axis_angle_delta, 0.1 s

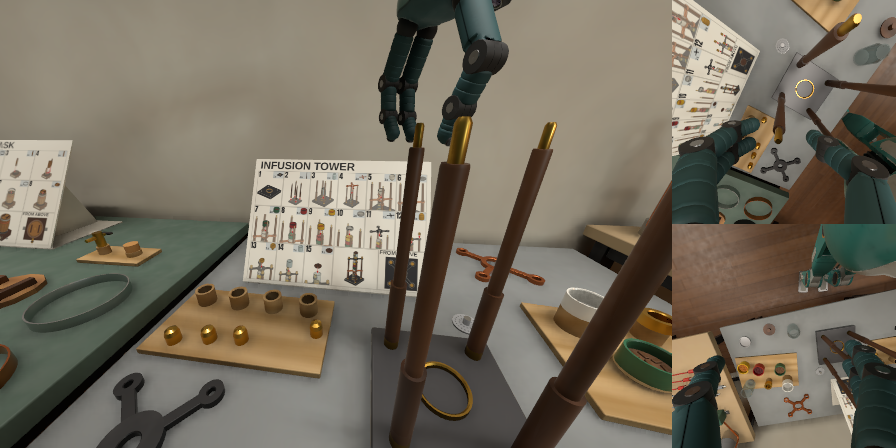R 250 -303 1164, 0 -1 -100, 0 100 -1, 126, tips 0 -75 146, 12 74 147, -12 74 147. L 458 4 1077, 0 0 -100, -83 -56 0, 52, tips 0 33 146, 12 -34 147, -12 -39 146. Base. Head 15 23. Camera 197 25 1074, 89 24 -39, 27 -96 0

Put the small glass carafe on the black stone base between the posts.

right position: 0.0 0.0 0.0; thumb: 0.0 0.0 0.0; index: 0.0 0.0 0.0; middle: 0.0 0.0 0.0
left position: -1.5 -1.2 3.0; rotation: 0.27 0.23 -0.93 0.3; gripper: 5.2; thumb: 0.0 0.2 0.0; middle: 0.0 0.4 0.1
base: 0.0 0.0 0.0
head: -0.1 0.0
